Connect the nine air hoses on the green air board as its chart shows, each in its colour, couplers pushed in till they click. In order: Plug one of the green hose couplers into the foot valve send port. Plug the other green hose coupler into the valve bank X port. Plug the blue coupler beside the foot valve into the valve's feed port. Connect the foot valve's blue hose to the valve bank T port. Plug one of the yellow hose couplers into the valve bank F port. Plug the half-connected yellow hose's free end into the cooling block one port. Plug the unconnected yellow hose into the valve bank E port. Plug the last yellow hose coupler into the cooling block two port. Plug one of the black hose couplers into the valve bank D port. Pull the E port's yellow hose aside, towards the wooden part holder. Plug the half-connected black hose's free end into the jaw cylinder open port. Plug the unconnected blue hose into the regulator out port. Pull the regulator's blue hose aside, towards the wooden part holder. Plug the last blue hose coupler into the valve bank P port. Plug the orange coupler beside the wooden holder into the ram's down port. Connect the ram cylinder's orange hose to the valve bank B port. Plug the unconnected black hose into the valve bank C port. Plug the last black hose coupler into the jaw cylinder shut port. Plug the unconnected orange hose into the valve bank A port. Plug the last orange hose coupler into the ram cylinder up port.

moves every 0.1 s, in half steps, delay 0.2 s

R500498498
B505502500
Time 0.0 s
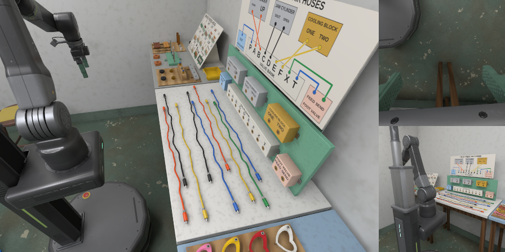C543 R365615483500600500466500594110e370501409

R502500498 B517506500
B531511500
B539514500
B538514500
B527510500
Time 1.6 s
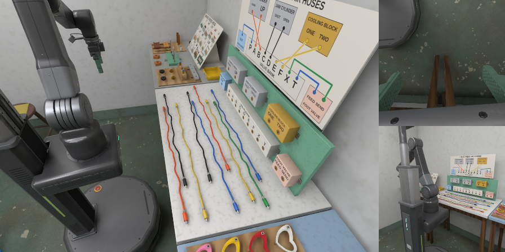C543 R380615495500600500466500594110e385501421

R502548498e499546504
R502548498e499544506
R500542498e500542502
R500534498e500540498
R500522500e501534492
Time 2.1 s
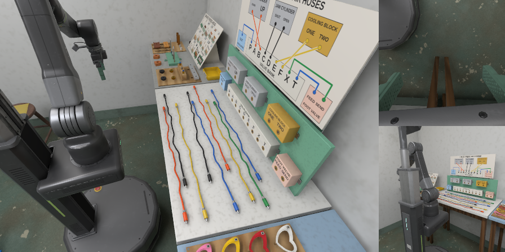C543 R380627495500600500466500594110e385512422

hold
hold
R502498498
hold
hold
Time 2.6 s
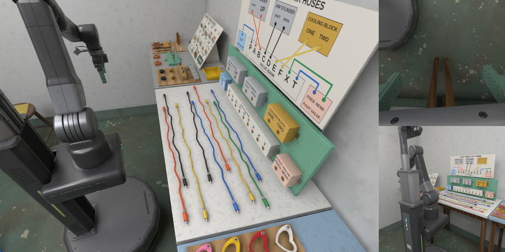C543 R380630495500600500466500594110e385516421

R519500485500500500460
R542498469500500498460
R565496453503502496460
R579498443503504496500
R589498434501506494460
R589496432502506490460
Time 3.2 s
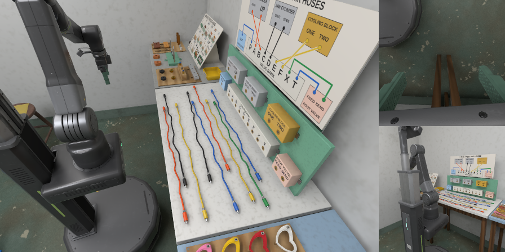C543 R390630488502600501467500594078e390513413

R587496430502508488500
R588496428504508489500
R588496428502508488500
R588496426502508486500
R588496426502510486500
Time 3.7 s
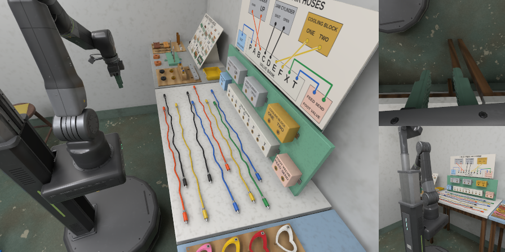C543 R414629470510599503474500596030e395510398

R588496426502510486500
R588498428502510486500
R588498428502510486500
R588498428503510484500
R590498428501510484500
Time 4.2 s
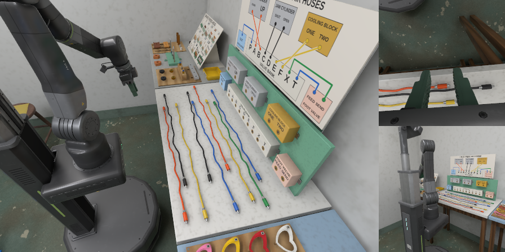C543 R438628450521598504482500598030e396509385

R590498428500510486500
R590500428500510486500
R590500428500508486500
R590498428500508488500
R590498428500508488500
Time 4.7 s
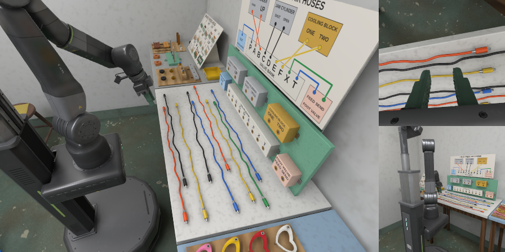C543 R461628431533594504491499600030e395509383

R590498428498508487500
R588498426498508487500
R588498426500508490500
R588496426500506490500
R590496428498506489500
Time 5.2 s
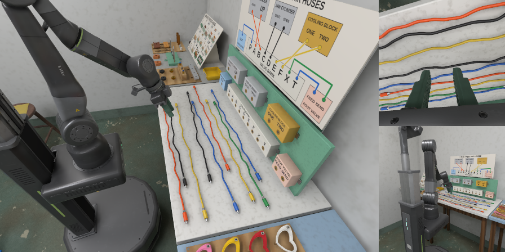C543 R485628411542591501498499600030e402509388

R590498428497506491500
R588498428499504492500
R581496433499504494500
R573496442499504496500
R557498453499502496500
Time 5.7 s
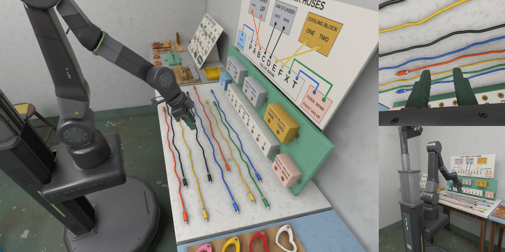C543 R508628392548588500502499600030e417511390

R540498466499502496500
R521496483
R507498495
hold
hold
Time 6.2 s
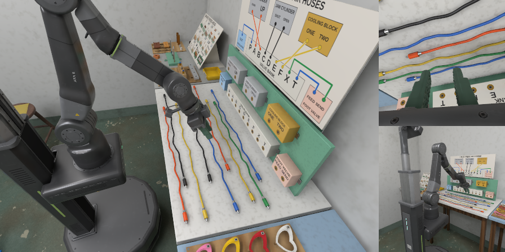C543 R519628383550587498504500600030e424513389

hold
hold
R498498500
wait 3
R513502484500504500495
R530506467500508500500
R542510455500520502500
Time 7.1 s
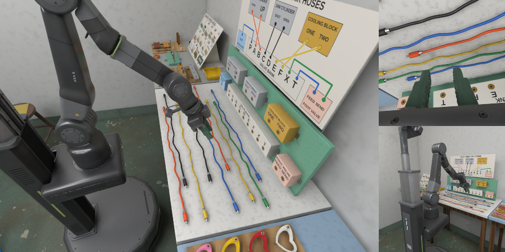C543 R519628382550587498504500600030e425513389

R547508453500530502500
R544506459500536502500
R537506464500538502500
R533508465500538500500
R533512465500538500500
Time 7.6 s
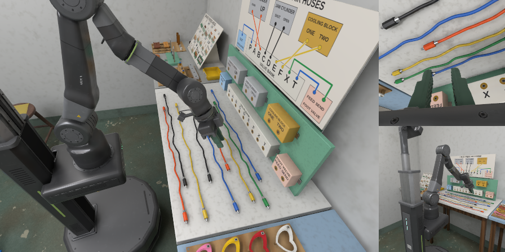C543 R531630371546588487528500596025e437517388

R537518462500538500500
R540524458500538502500
R541528454502538502500
R541528450502538500500
R542526448500538500500
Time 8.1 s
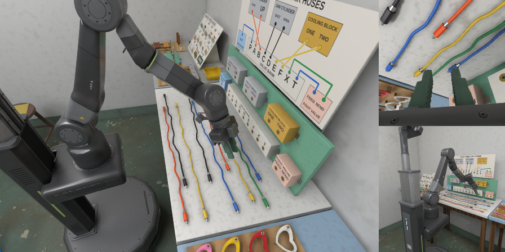C543 R541635360537589472560500580025e452525387

R541522450500538500500
R541514454502538500500
R539506454502538500500
R536500458500538500500
R535496462500536500500
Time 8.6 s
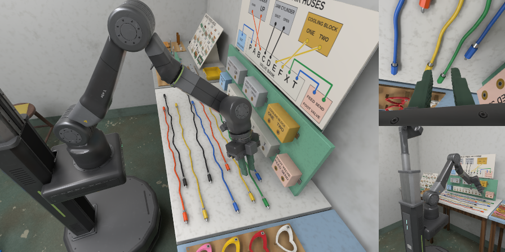C543 R553641347524590462584500554025e467536383

R531498463502534500500
R524506466502530500500
R515514472500524500500
R508520479500516500500
R502514488500508500500
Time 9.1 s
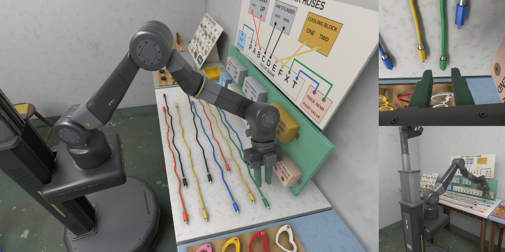C543 R562642337511590458597500525025e477546380

hold
hold
hold
hold
hold
R498496502
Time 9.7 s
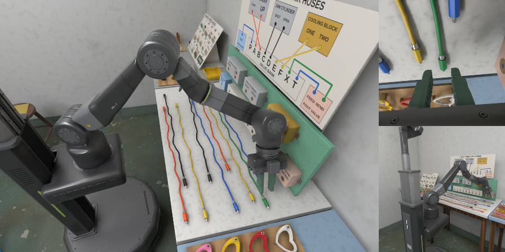C543 R562645334508590458598500519025e479549379

hold
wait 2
R499514492
R503528484
R503534482
R502528486498498498500
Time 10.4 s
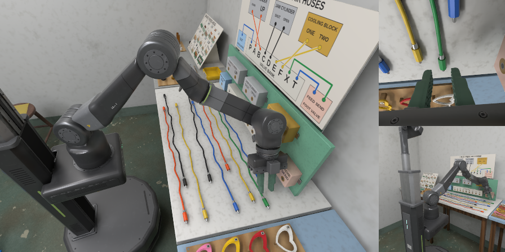C543 R562647333508590458598501519025e480550378

R500522488
R499516492
R499512494
R499508496
R499506496
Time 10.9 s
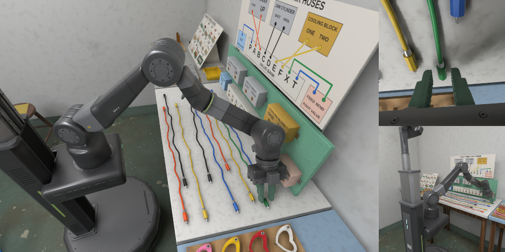C543 R563654330509590457598500520025e483554376

R498504498
hold
hold
R498498502500500500475
hold
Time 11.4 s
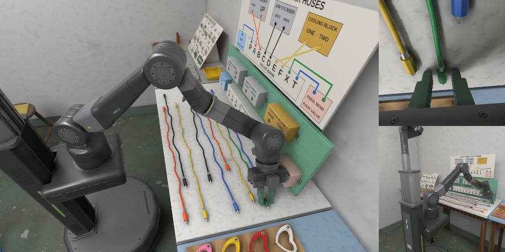C543 R564656329509590457598500520025e483554376

hold
hold
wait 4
R500478502502494500500
R504456503504488501500
R506444503506478501500
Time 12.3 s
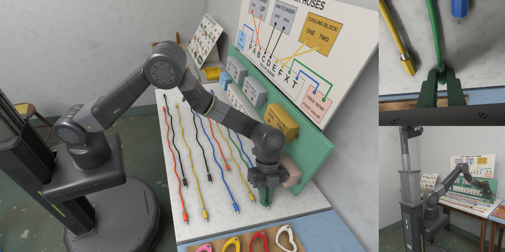C543 R564656329509590457598500521012e483554375

R510448504508468503500
R511452506508464503500
R511458506508464503500
R509462508508464503500
R508466510508464503500
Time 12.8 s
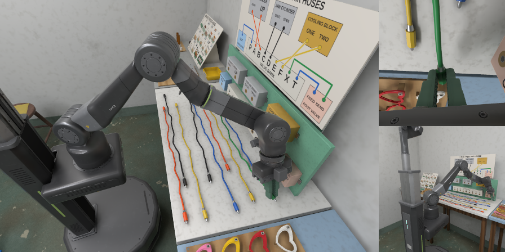C543 R566643330517593466589500545012e477547374

R508468512508464503500
R508472514505462505500
R507478517503462505500
R502482521502464502500
R496486522499464496500
